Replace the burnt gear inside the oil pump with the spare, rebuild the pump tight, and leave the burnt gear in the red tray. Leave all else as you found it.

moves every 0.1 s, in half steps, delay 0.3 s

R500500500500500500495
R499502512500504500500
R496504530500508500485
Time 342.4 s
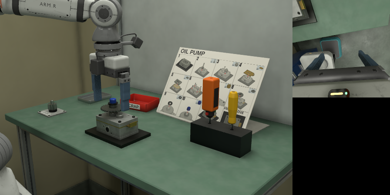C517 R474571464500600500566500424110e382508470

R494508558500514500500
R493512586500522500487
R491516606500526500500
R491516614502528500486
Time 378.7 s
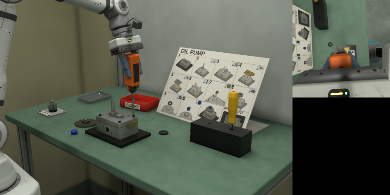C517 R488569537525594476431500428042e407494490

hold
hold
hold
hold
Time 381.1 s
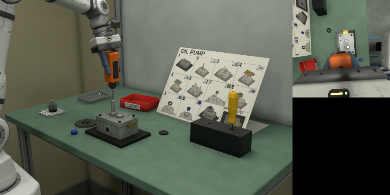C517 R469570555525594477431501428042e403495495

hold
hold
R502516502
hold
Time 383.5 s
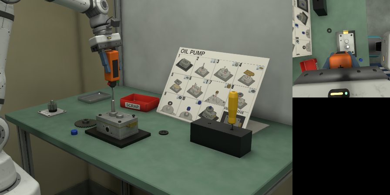C517 R469569555525594477431501428042e402495495

R470474468
R453488453
R447498447
R457510455
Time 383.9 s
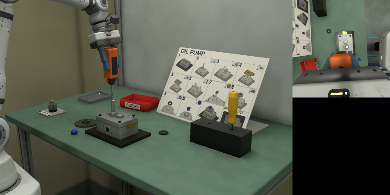C517 R467565552525594477431500428042e400493491

R476520472
R493526492
R498520498
R498514500
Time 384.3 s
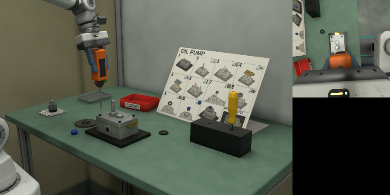C517 R458567544525594477431501428042e393491482

R498512500
R500512500
R500514500
R502516500
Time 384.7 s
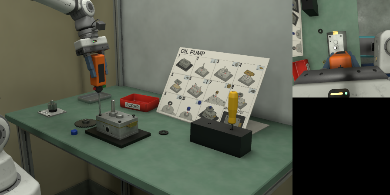C517 R458570543525594477431500428042e393491482

hold
hold
R502514500
hold
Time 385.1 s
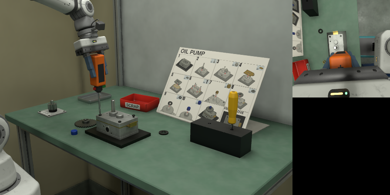C517 R458570543525594477431501428042e393491482

hold
hold
R500514500
hold
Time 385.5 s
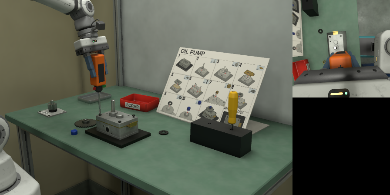C517 R458570543525594477431501428042e393491482

hold
R502514500
hold
R502514500
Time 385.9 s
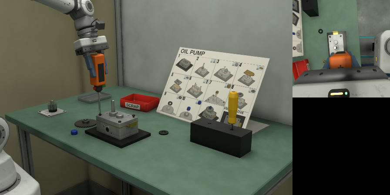C517 R458569543525594477431501428042e393491482

hold
hold
R502514500
R502514500
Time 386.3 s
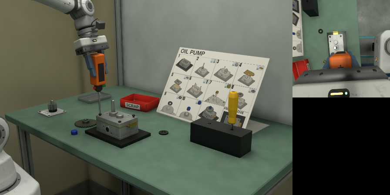C517 R458569543525594477431501428042e393491482

hold
hold
hold
hold
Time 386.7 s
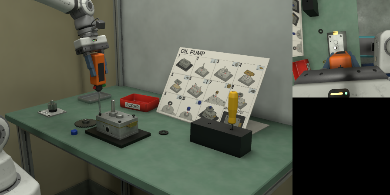C517 R458569543525594477431501428042e393491482

hold
R502498500
R504482498
R513472489
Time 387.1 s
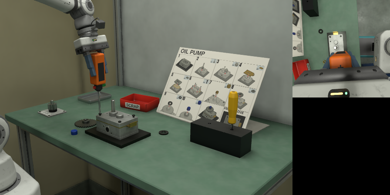C517 R458569543525594477431501428042e393491482

R526474472
R549486453
R566494438
R568498432
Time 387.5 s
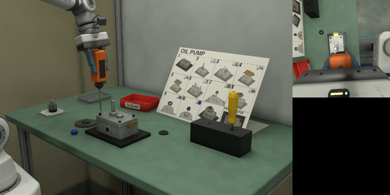C517 R460566542524594477431500428042e393491481

R562500438
R543512459
R523522477
R508522493
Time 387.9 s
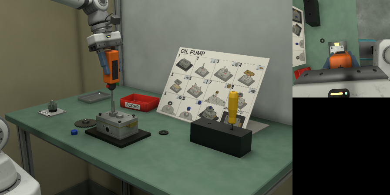C517 R473565529524594477431500428042e394491479

R502518498
R500514500
R498514500
R500512500
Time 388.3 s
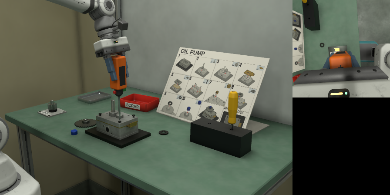C517 R477569525524594477431500428042e395491479

R500514500
hold
hold
hold
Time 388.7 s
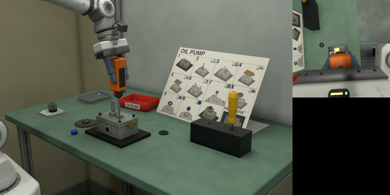C517 R477570525525594477431500428042e395491479

hold
hold
R502514500
hold
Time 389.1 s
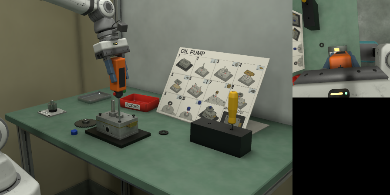C517 R477570525525594477431500428042e395491479

hold
R502514500
hold
hold
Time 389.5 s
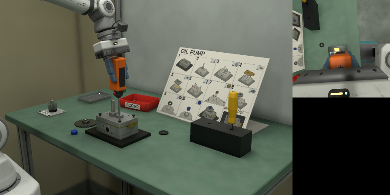C517 R477570525525594477431500428042e395491479

R502514500
R502514500
hold
hold
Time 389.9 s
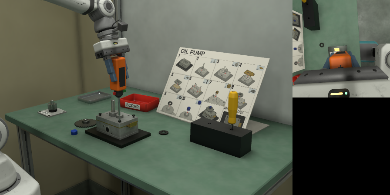C517 R477569525525594477431500428042e395491479

R500514500
R502514500
R502514500
hold
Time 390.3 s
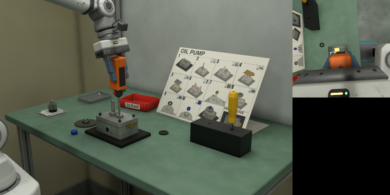C517 R477569525525594477431500428042e395491479

hold
hold
hold
R502500500
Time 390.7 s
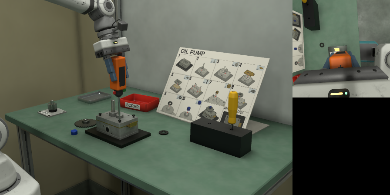C517 R477569525525594477431500428042e395491479

R502486500
R508474501
R514470497
R536484496
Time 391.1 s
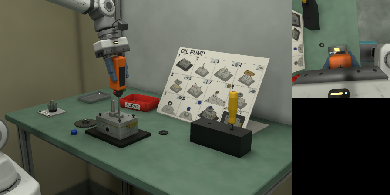C517 R477569525524594477431500428042e395491479

R560494496
R585500493
R599500492
R607500491
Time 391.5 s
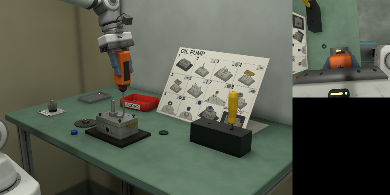C517 R482565524524594477431500428042e397491480

R609500491
R609500491
R607500491
R607498493
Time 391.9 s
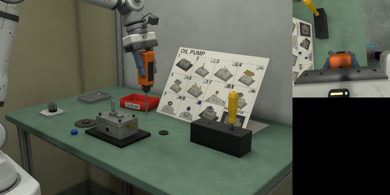C517 R503565523524594477431500428042e410494486

R609498493
R609500493
R607500491
R597500492
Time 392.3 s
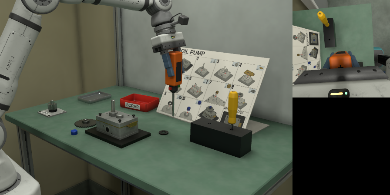C517 R525565521524594477431500428042e426502492

R585500493
R558506496
R532512496
R510508499
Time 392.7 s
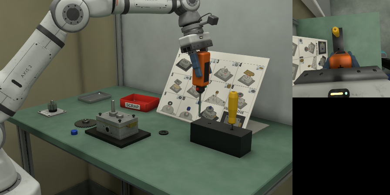C517 R549566519524594477431500428042e449518497

hold
hold
hold
hold
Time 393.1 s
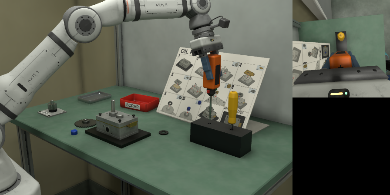C517 R553568519524594477431500428042e453522498

hold
R498496500
hold
hold
R498496500
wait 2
R498506500
R496516500500502500500
R496522500
R498524502
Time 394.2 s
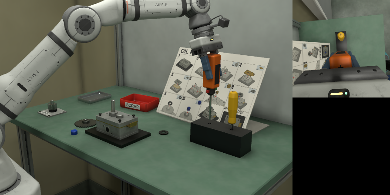C517 R553567519524594477431500428042e453521498

R500530500
R500534500
R498536500
R498536500
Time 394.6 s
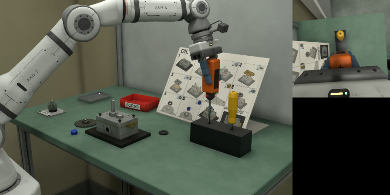C517 R552572519524594476430500429042e452521498

R498536500
R498536500
R498528500
R500518500
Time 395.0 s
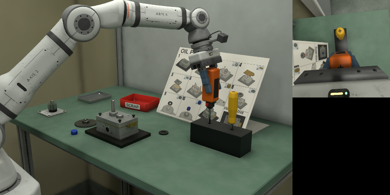C517 R553580519524594476430500429042e452521498

R498508500
hold
hold
hold
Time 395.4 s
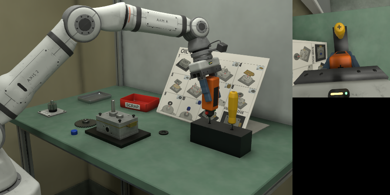C517 R553586519524594476430500428042e452521498

R500500500500500502532
hold
hold
hold
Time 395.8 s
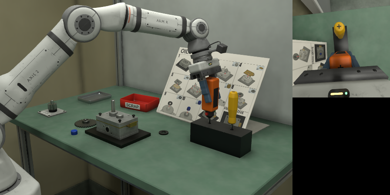C517 R552587519524594476430500428042e452521498

hold
hold
hold
hold
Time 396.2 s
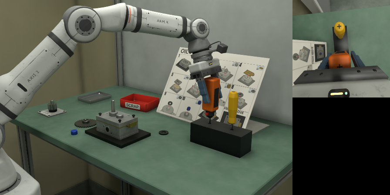C517 R552587519524594476430500428066e453522498

R496500502498500496500
R492502507493500492500
R485504515487500485500
R479508523479500479500
R475510522476500474500
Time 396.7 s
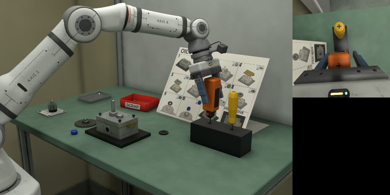C517 R552587519524594476430500429074e452521498

R475510522474498474500
R489522509474498474500
R511538491476500474500
R521544477477500477500
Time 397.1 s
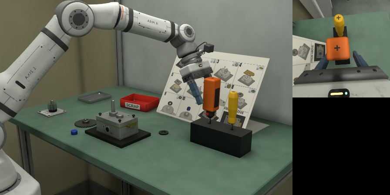C517 R548588523537586464430500429074e446517502

R518538475483500481500
R504524476489500487500
R488510475
R483502479
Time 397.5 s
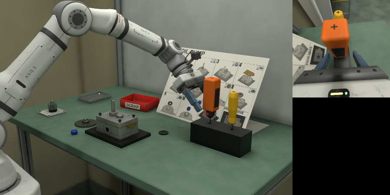C517 R549595522551570450430500428074e445519507

hold
hold
hold
hold
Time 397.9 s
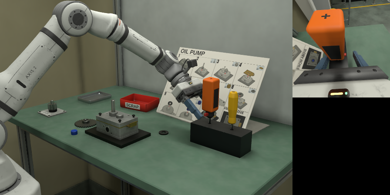C517 R548598517555564447431500428074e444518506

R505496508500500502500
R509490521504500504500
R502474530511500511500
R486460533517500519500
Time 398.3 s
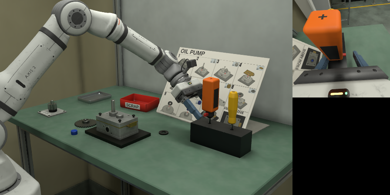C517 R548598517555565447431500428074e444518506

R467442540523500523500
R453440547526500528503
R431446550528500528500
R411464544526500526509
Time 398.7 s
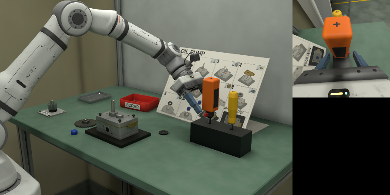C517 R548593522550572452431500428074e444518506

R392484533523500523500
R380502522519500521506
R377510518519500521500
R375510518519502521506
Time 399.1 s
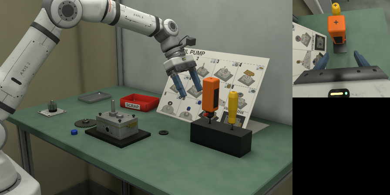C517 R535583532535588467431501428083e437511503

R377510516519502521500
R375512516519502521506
R375512516521500521500
R377516516519500521503
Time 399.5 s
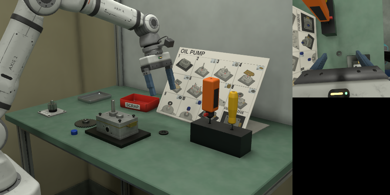C517 R510584537522595479431500428095e424502498

R391540515517500519500
R411566512513502517500
R443586506509502511500
R470590502506500506500
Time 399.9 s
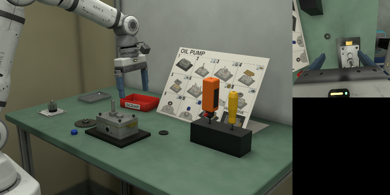C517 R485586540508599493431501428104e411496491

R488574499
R496552500
R500524500
hold
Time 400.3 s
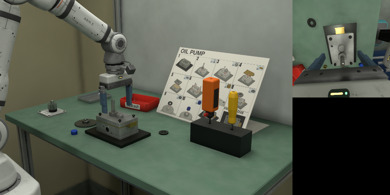C517 R471602542500600500430500428104e410495491

R500500500
R500500500500500500460
R500500500500500500460
R500498500500500500460
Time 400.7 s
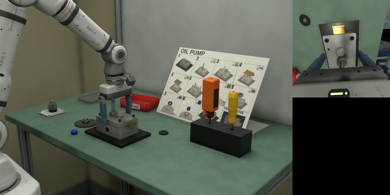C517 R471609542500600500430500428104e413497493

R500498498500500500460
R500500500500500500460
R500500500500500500490
R500500500500500500490
R500500500500500500490
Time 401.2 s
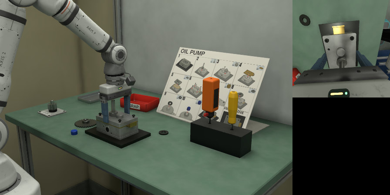C517 R471609542500600500430500428090e413497493

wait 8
R500490500
R500476500
R500454500
R500438500
R502422500
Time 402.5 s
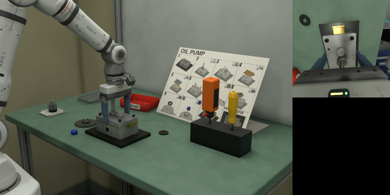C517 R471609542500600500430500428090e413497493

R502416502
R509416509
R521426523
R541454547
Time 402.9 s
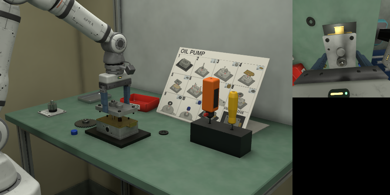C517 R471598542500600500430500428090e408495490

R556488566
R563526574
R562550572
R552574561
